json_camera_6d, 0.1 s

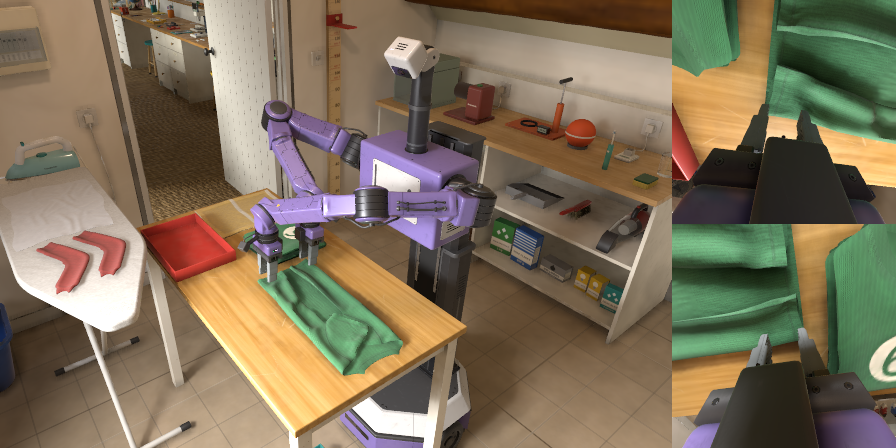R -90 108 1643, -7 89 46, -60 -40 69, 39. L -210 152 1565, -5 88 47, 60 40 -69, 42. Base. Camera 1763, 0 -86 -50
{"right": {"position": [-0.090, 0.108, 1.643], "rotation": [-0.796, 0.228, -0.561, -0.602, -0.402, 0.690], "gripper": 0.039}, "left": {"position": [-0.210, 0.152, 1.565], "rotation": [0.797, -0.252, 0.549, 0.602, 0.404, -0.689], "gripper": 0.042}, "base": [0.000, 0.000, 0.000]}

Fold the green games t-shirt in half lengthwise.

{"right": {"position": [-0.091, 0.111, 1.644], "rotation": [-0.795, 0.228, -0.562, -0.603, -0.402, 0.690], "gripper": 0.039}, "left": {"position": [-0.210, 0.155, 1.566], "rotation": [0.796, -0.252, 0.550, 0.603, 0.404, -0.688], "gripper": 0.042}, "base": [0.000, 0.000, 0.000]}
